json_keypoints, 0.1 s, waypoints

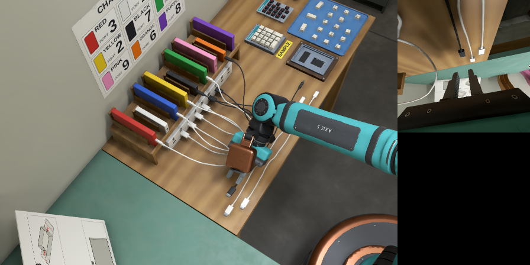R 598 47 74, 9 75 -66, -99 10 -3, 22. Camera 380 472 1199, 30 -39 -87, -86 -51 -6
{"arm": {"points": [587.2, -42.5, 152.9, 619.3, 44.8, 74.3, 577.6, 49.0, 73.1]}}

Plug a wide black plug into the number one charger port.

{"arm": {"points": [587.9, -43.4, 144.6, 617.7, 45.0, 66.2, 575.9, 48.9, 66.0]}}
